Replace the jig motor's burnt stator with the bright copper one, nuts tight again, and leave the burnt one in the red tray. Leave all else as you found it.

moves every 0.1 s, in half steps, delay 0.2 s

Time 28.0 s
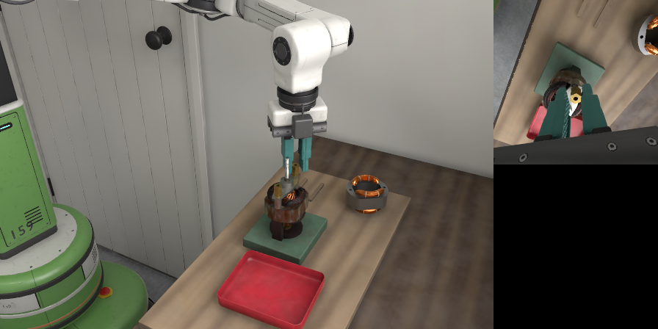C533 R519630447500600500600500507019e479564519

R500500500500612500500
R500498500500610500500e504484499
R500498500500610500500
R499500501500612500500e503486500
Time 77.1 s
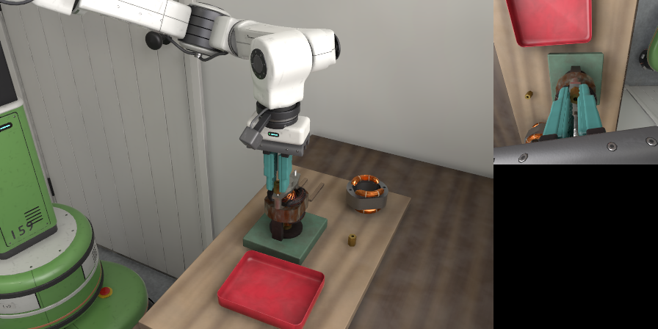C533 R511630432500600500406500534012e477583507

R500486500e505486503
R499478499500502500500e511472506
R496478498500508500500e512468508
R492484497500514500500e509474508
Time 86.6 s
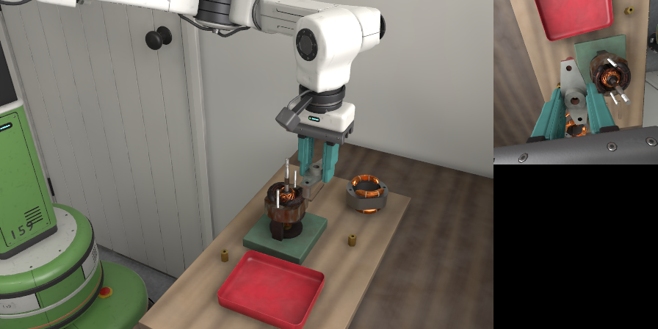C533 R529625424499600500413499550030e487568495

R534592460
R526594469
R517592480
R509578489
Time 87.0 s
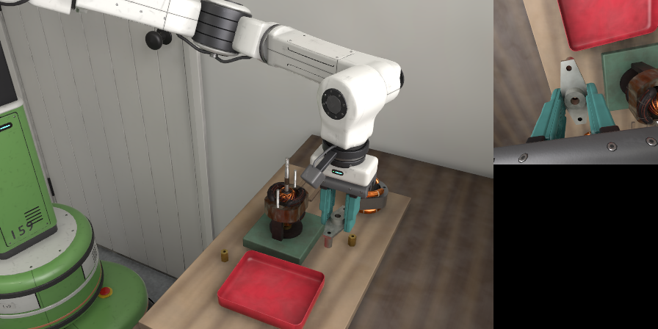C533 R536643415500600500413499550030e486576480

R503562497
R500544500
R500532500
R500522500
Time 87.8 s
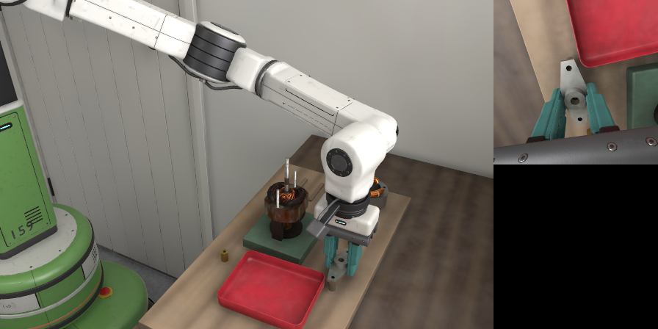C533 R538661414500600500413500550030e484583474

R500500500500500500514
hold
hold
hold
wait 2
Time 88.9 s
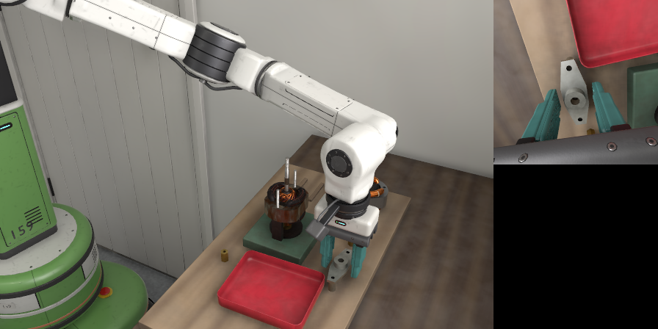C533 R537660413500600500413500550044e484582474

R482422497490500506540e506480540
R466410501488500508540
R450404504487500509540
R438406515485500510540
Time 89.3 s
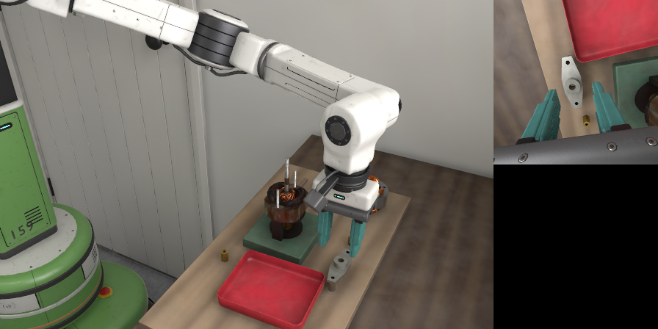C533 R534644413497600494413500550053e485578482

R435412526482500510532e485500577
R434422543481500512500e478506584
R438434560479500513500e468514587
R454460578478500514500e453528589
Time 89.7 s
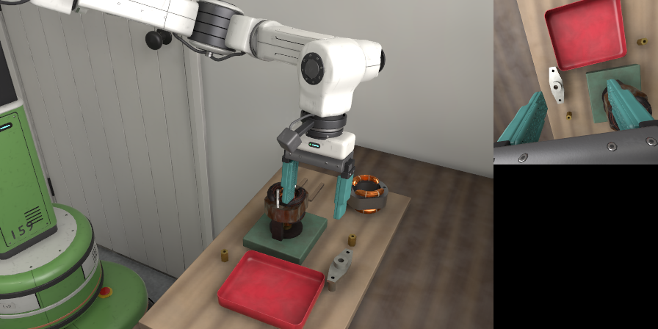C533 R522627417492598484413501550085e484578494

R471490587476500516500e444540582
R488530577476500516500e443552559
R500558554479502513500e451550532
R503564527488502508500
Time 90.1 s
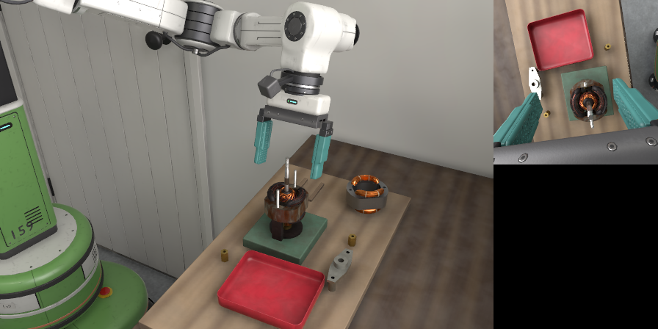C533 R514622435481592466413501550094e471586515

R501550510496500504500
R500528500
R500510500
R500500500500500500500
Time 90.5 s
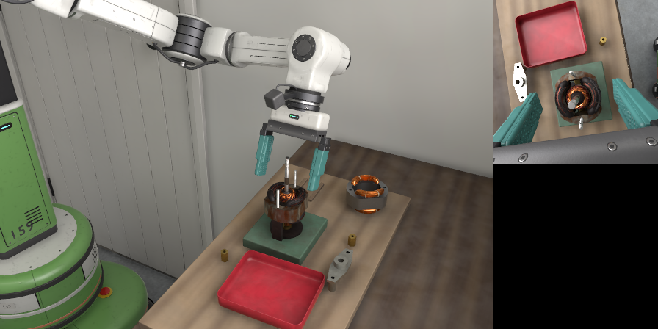C533 R514633439477589461414500550094e467592516

hold
R500504500
R500522500
R499544501
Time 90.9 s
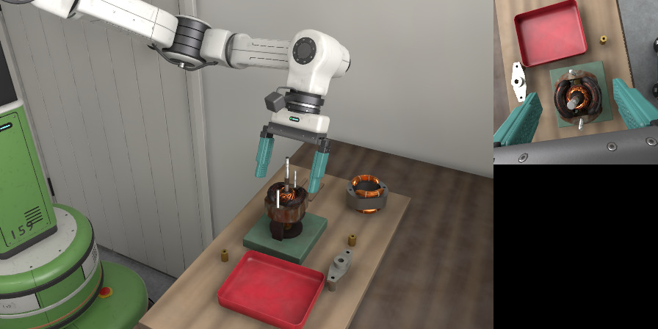C533 R514633439477589461414500550094e466592516

R497556500
R500554500
R500544500e495512494
R500530500
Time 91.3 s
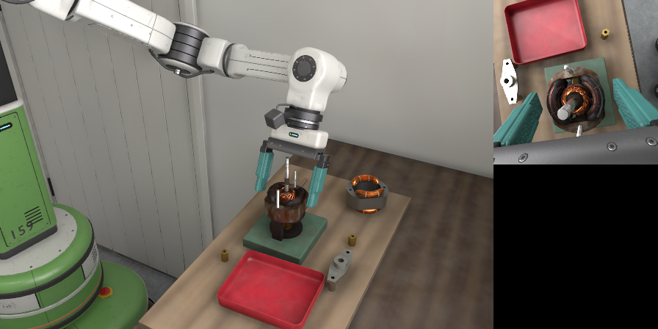C533 R514642439477589461413500550094e465596515

R500516500
hold
hold
R500498500500500500460
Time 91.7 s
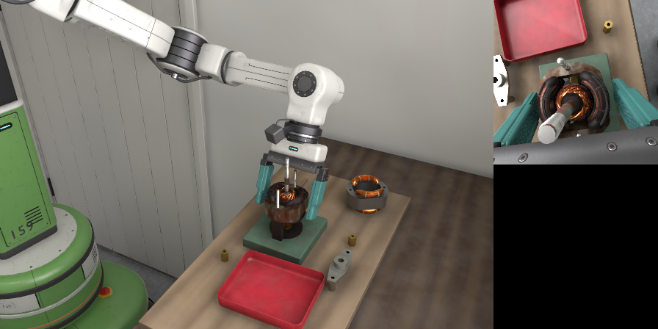C533 R514648439477589461414500550094e464598514

R500498500500500500460
R500500500500500500460
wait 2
R500498500500500500460
R500498500500500500460
R500498500500500500490
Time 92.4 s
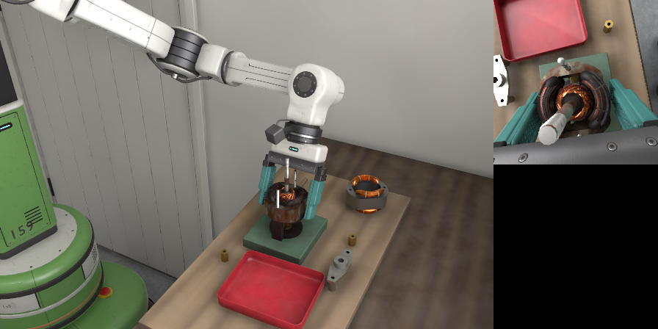C533 R514648439477589461414500550081e464598514

R500498500500500500490
R500498500500500500490
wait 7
R499496499
hold
hold
hold
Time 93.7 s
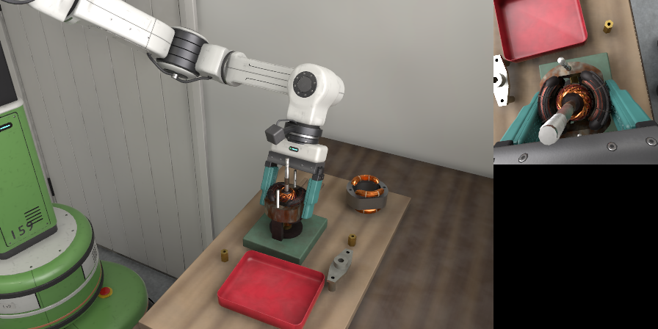C533 R514648439477589461414500550076e464598514

R500476500
R500454500
R500436500
R499428501
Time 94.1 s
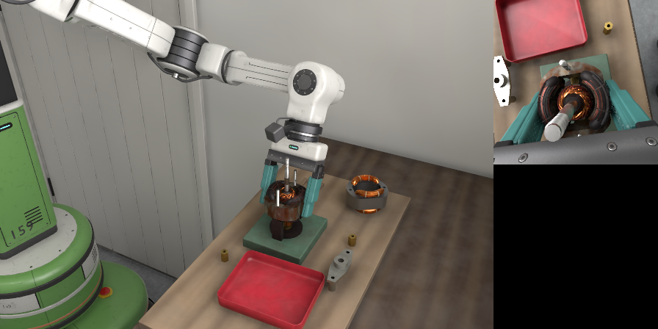C533 R514644438477589461414500550076e464596514

R500426500e516470512
R501428501e518468511
R500430500e516470510
R500430500e517470507
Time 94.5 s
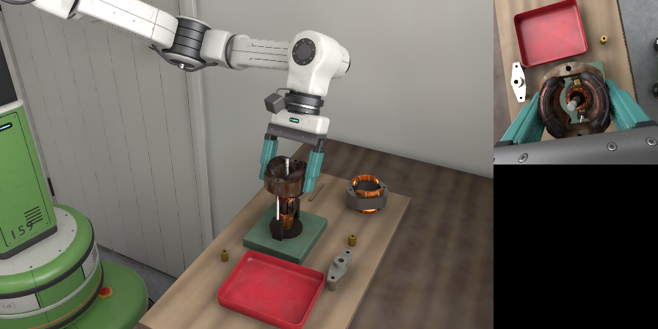C533 R514632438478589461414500550076e466593516

R497434500500510500500e520468501
R497440497499522501500e525464492
R493450483499542501500e537458473
R486462467500558500500e551444458
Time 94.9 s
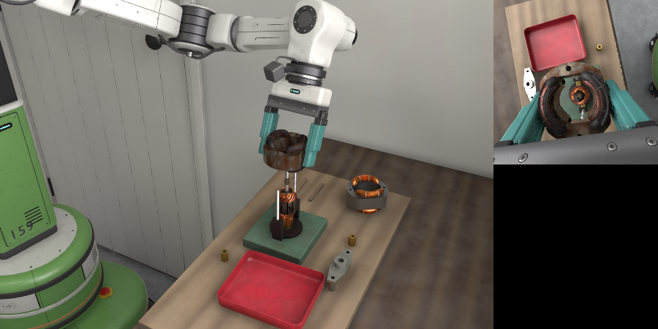C533 R514618438476589462416500554076e470586517

R482480446500568500500e556440440
R480498432500570500500e552454420
R478520421500570500500e545462406
R477540416500570500500e538472395
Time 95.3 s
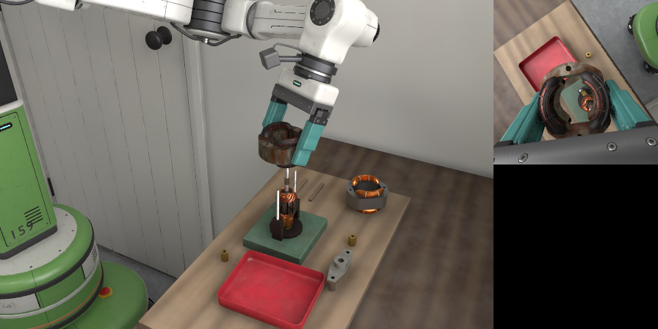C533 R511613428460589478452500588076e482574504

R481558421500566500500e527484391
R482572428499564499500e514502389
R487584442499560499500e502514397
R489594454500556500500e493520402
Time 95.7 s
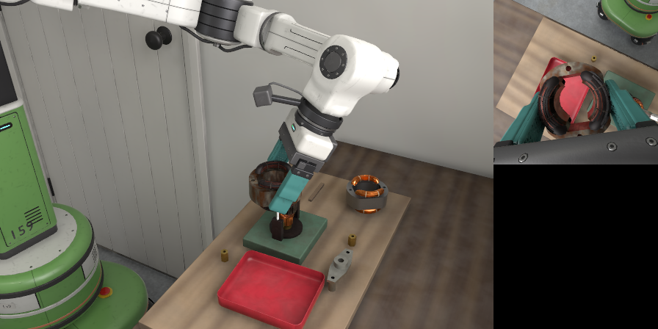C533 R507623413454589497493500600076e488570487

R493598468500550500500e487526413
R497590481499544499500e486524427
R500572494499532499500e486520451
R500550500500520500500e489514470
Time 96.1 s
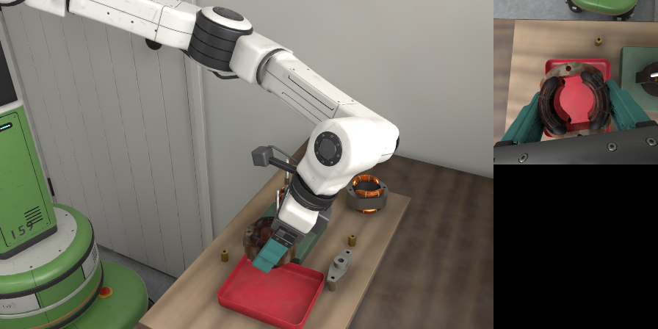C533 R505645404457589516536500593076e486575462

R500524500500508500500
R500506500
hold
hold
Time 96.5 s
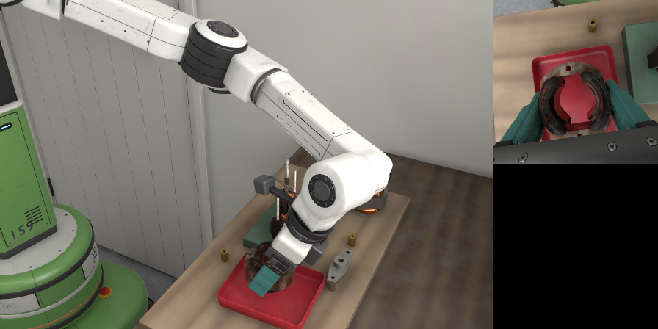C533 R505653404459589520544500590076e484578458

R501512499
R503526497
R503530497
R501520499
R500516500
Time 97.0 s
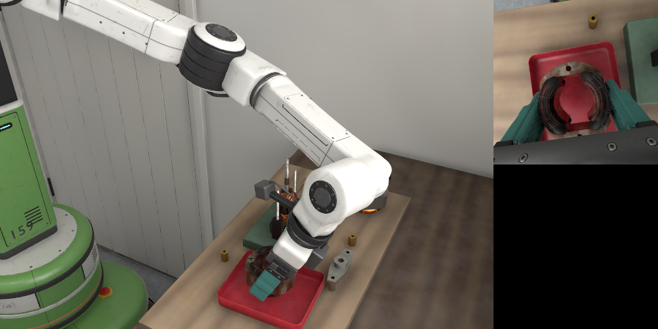C533 R505656403459589520544500590076e483579456

R500510500
R500504500
hold
hold
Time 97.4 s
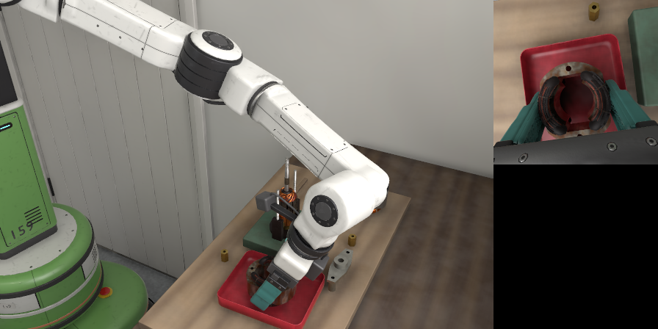C533 R505661403459589520544500590076e482581454

R500500500500500500510
R500500500500500500507
hold
hold
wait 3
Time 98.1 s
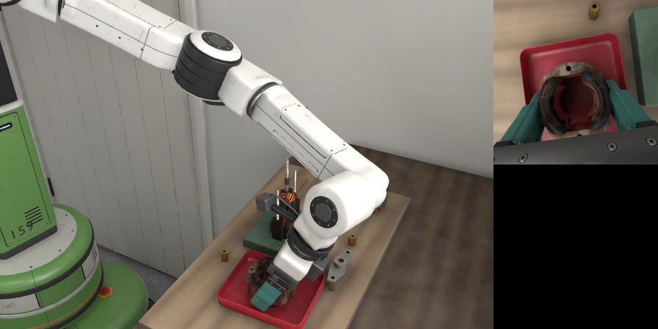C533 R505661403459589520544500590081e482581453

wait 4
R497500500
hold
R500500500
hold
R500494500
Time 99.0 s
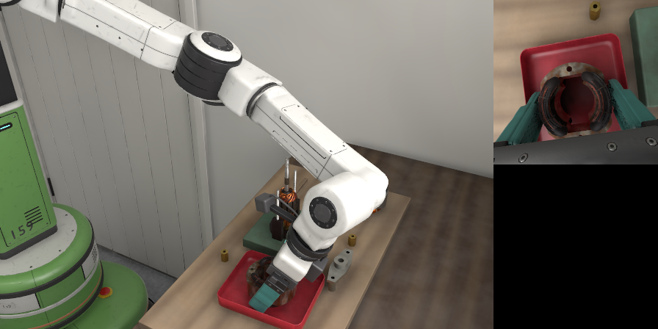C533 R505661403459589520544500590083e482581453

R500474500
R500452500500502500511
R501436501500506500500
R502426506500514500500e520460520
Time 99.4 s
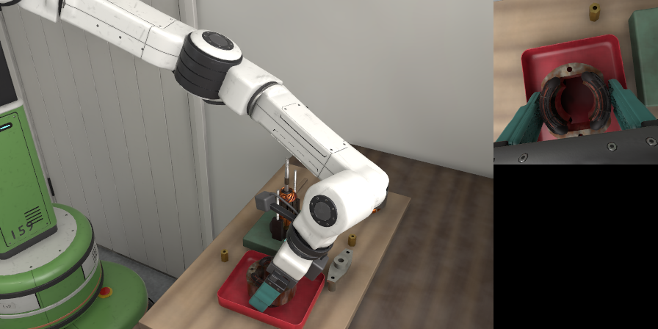C533 R505659403459589520544500590083e482581454

R515414514500540500500
R534410526500568500500
R556420542500586500500
R576438559501590499500
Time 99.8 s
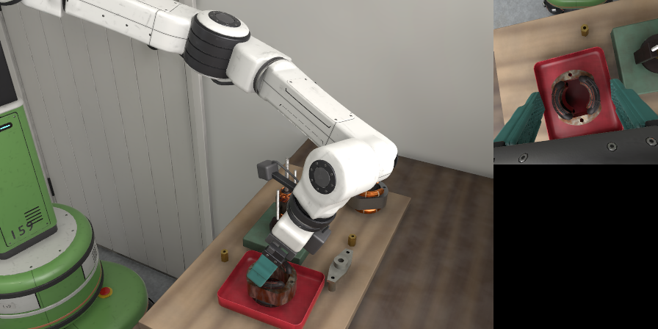C533 R507644405463589525556500583092e486572458

R586460571503588500500e515440529
R587476578501584501500
R586492582501578501500
R584502583500574500500
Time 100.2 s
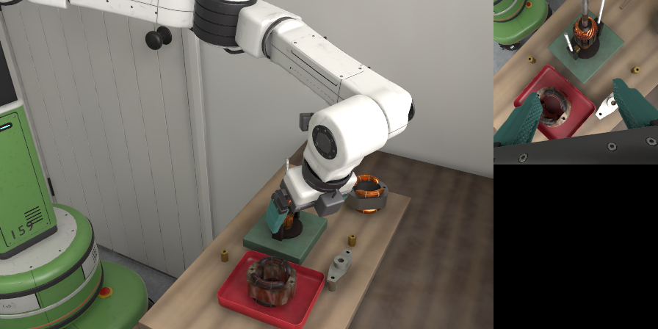C533 R521631416485589543594500534094e490559461

R580512584500572500500e505480573
R575516588500570500500e500492585
R570522588500572500500e493506597
R564528588499574499500e488508601
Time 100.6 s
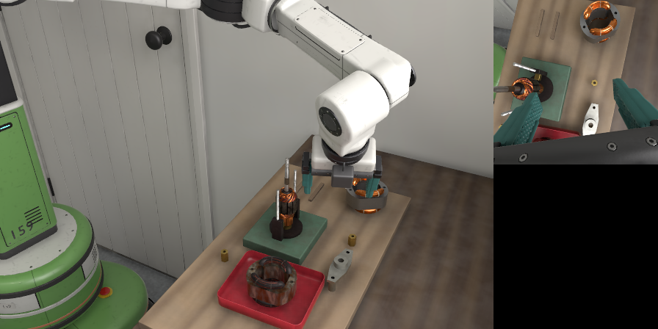C533 R541631435512589544596500473094e492554479

R560532586499580499500
R554536586500584500500
R544536574500588500500
R532532557500588500500e463506594
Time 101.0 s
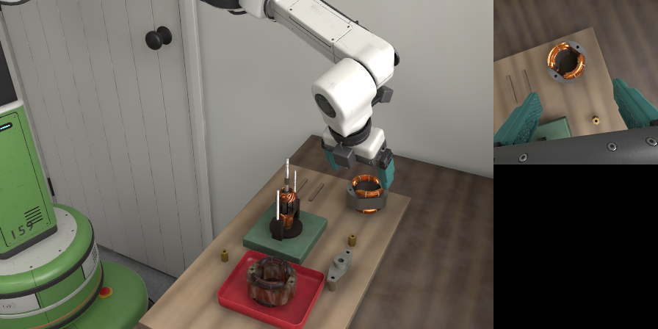C533 R554638454533589531568500426094e488555501

R516522534500574500500
R508514515499554499500
R501506501499528499500
R500502500500510500500
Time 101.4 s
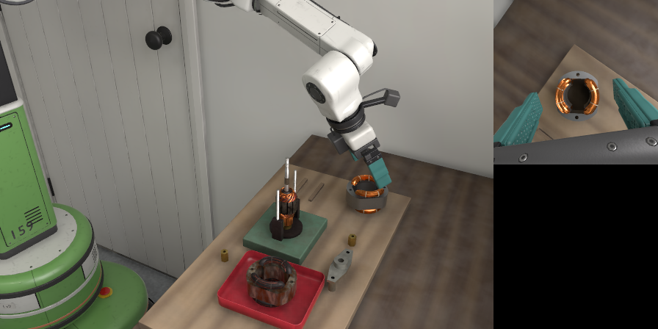C533 R560644464545589508517500401094e482557515

hold
hold
R499520499
R499540499500500500500
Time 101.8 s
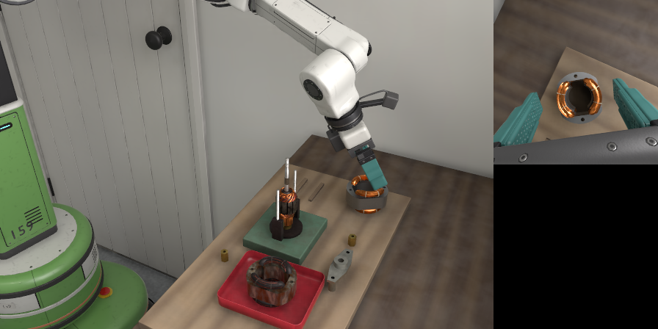C533 R560644464545589504509500400094e481557516

R497554500500502500500
R497554500
R499550499
R500540497
